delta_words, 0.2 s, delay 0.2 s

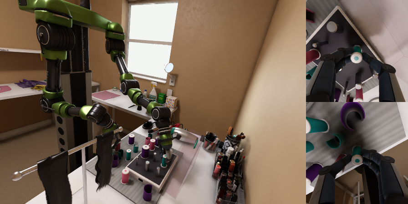R -184 530 667, 0 100 0, -86 0 -52, 19, tips 0 -19 145, 12 17 147, -12 17 147. L 124 495 585, 13 99 8, 28 4 -96, 17, tips 0 18 145, 12 -16 146, -12 -16 146. Base. Camera 593, 4 32 95, 99 -12 0

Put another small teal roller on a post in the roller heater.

R right 12 up 55 near 7 cw 1 close 17t500509497i500495499m500494498 L up 5 open 7t500503500i500497500m500497500 B500500500
